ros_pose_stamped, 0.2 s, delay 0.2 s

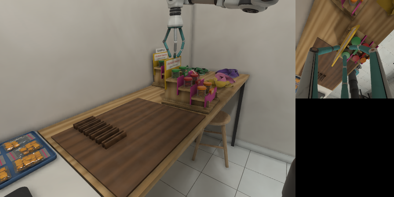R 571 -565 267, 3 -1 -100, -100 -9 -3, 36, tips 0 -25 199, 21 12 199, -21 12 199. Base. Camera 89 233 370, 62 -70 -36, -76 -64 -6
pose: {position: {x: 0.5708, y: -0.5652, z: 0.2667}, orientation: {x: -0.739, y: 0.673, z: -0.015, w: 0.005}}
gripper: {position: 0.0357}
thumb: {thumb_x: 0.0000, thumb_y: -0.0249, thumb_z: 0.1992}
index: {index_x: 0.0207, index_y: 0.0120, index_z: 0.1991}
middle: {middle_x: -0.0206, middle_y: 0.0121, middle_z: 0.1994}
base: {forward: 0.0000, left: 0.0000, turn_left: 0.000}

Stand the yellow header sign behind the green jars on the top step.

pose: {position: {x: 0.5098, y: -0.5684, z: 0.3086}, orientation: {x: -0.739, y: 0.673, z: -0.015, w: 0.005}}
gripper: {position: 0.0492}
thumb: {thumb_x: 0.0000, thumb_y: -0.0317, thumb_z: 0.1992}
index: {index_x: 0.0271, index_y: 0.0157, index_z: 0.1991}
middle: {middle_x: -0.0269, middle_y: 0.0152, middle_z: 0.1994}
